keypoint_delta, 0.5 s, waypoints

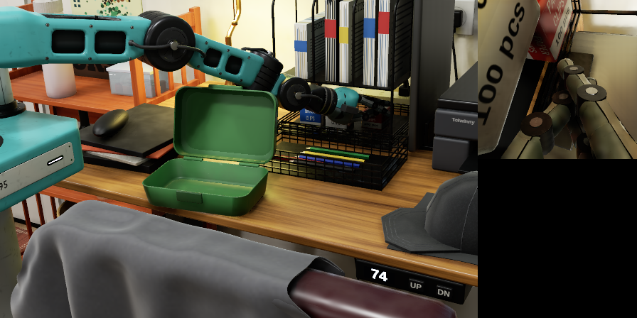R 277 491 1427, 87 36 32, 32 -93 18, 0, tips 0 17 119, 19 8 131, 0 27 133, -19 8 131. Camera 1283, -2 38 93, 100 5 0

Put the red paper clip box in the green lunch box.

R500499505493500516492500518t500511488i500499499m500488499r500500500
